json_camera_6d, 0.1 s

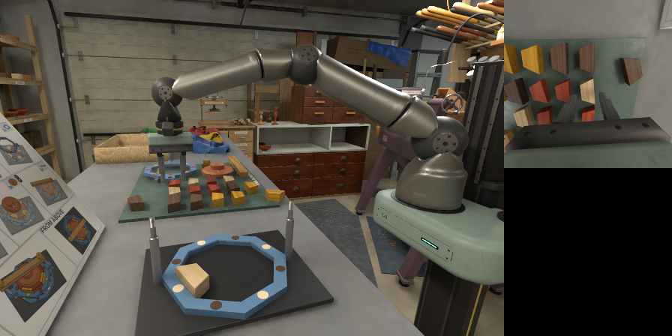R -218 25 730, -1 96 27, -94 7 -32, 42. Base. Camera 293, 1 -96 -27
{"arm": {"position": [-0.218, 0.025, 0.730], "rotation": [0.327, 0.255, -0.910, -0.945, 0.074, -0.319], "gripper": 0.042}, "base": [0.000, 0.000, 0.000]}

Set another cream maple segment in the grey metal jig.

{"arm": {"position": [-0.218, 0.035, 0.734], "rotation": [0.327, 0.255, -0.910, -0.945, 0.073, -0.319], "gripper": 0.042}, "base": [0.000, 0.000, 0.000]}
